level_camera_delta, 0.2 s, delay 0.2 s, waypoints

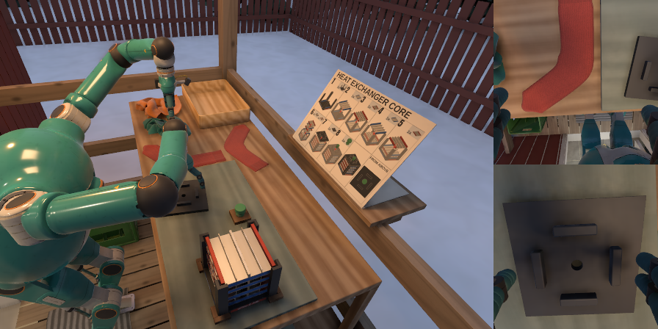R -196 699 752, 1 100 0, -98 1 -22, 119, tips 0 -69 146, 12 67 147, -12 68 147. L -264 526 981, 0 100 0, 26 0 -96, 126, tips 0 75 145, 12 -74 147, -12 -74 147. Camera 770, 3 61 79, 100 -4 0

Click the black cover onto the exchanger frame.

R496506507501501500501t500499500i500500500 L500500499
